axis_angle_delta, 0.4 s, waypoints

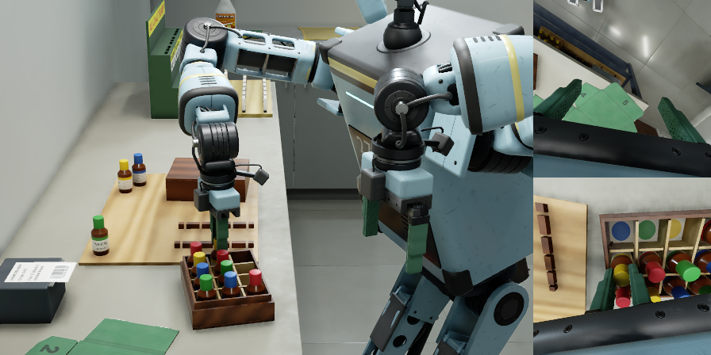R 417 -70 89, 0 -1 -100, -4 100 -1, 20. L 314 399 283, 0 0 -100, 0 100 0, 110. Base. Camera 818 1233 761, -33 -87 -37, -93 36 0

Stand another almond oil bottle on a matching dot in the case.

right position: 0.0 0.0 -0.7; rotation: 0.11 -0.98 -0.14 0.2; gripper: 0.1
left position: 0.0 0.0 0.0; rotation: -0.37 -0.92 -0.12 0.1
base: 0.0 0.0 0.0
